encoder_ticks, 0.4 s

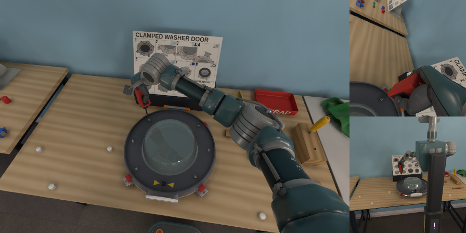R joints 62 2 -71 71 47 -61 12, 589 199 1063, 5 -5 -100, 61 79 -1, 34, tips 29 22 124, 21 73 126, 3 71 125, -12 65 121, -27 88 110. Torso joints 895. Base. Camera 127 8 1605, 56 7 -82, 13 -99 0
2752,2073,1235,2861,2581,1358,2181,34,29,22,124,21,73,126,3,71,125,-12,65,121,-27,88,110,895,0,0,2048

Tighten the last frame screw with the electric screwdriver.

2745,2072,1233,2854,2577,1367,2178,19,26,50,115,20,53,120,3,63,123,-12,65,121,-27,89,110,895,0,0,2048
